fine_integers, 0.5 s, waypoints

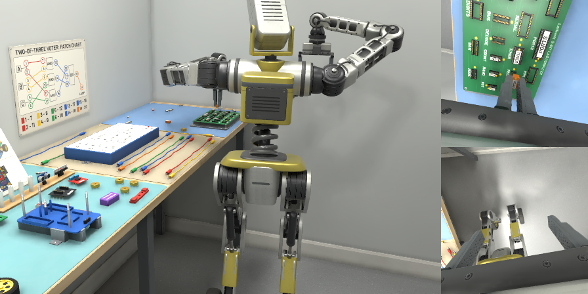R 310 -171 266, 0 -1 -100, 0 -100 1, 110. L 498 264 72, 0 0 -100, 17 99 0, 9. Base. Camera -1616 -80 536, 94 14 -30, 16 -99 2
30966,-17107,26612,31328,-3,19,11000,49840,26407,7163,-2692,-31286,-1,913,0,0,0

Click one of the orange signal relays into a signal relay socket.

30944,-17091,26617,31333,-4,10,11000,50666,25937,6010,-2600,-31319,-26,0,-8,5,3
